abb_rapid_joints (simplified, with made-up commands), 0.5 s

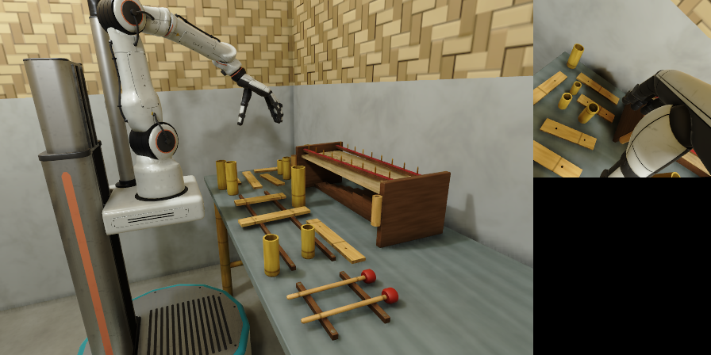R joints -37 -13 120 -44 54 39, 482 240 296, 0 0 -100, 100 0 0, 136, tips 21 -16 175, 30 148 177, 6 149 178, -18 150 173, -40 147 146. Torso joints 418. Base. Camera 111 -1031 434, 28 91 -29, 95 -31 -4
MoveAbsJ [-37.0,-13.0,120.3,-44.4,53.6,38.9], v10, fine, tool0;
g_MoveTo 136.3;
Set_thumb [21.3,-15.5,175.3];
Set_index [29.9,148.5,177.0];
Set_middle [5.6,149.2,177.9];
Set_ring [-17.8,149.7,172.7];
Set_little [-39.9,147.0,145.9];
Set_torso [417.5];
Set_base [0.0,0.0,0.0];

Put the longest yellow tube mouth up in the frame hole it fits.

g_MoveTo 99.9;
Set_thumb [21.2,-15.5,175.3];
Set_index [21.5,148.2,175.9];
Set_middle [8.5,61.7,112.2];
Set_ring [-14.8,56.2,109.6];
Set_little [-29.2,55.0,119.5];
Set_base [0.1,-0.2,0.0];
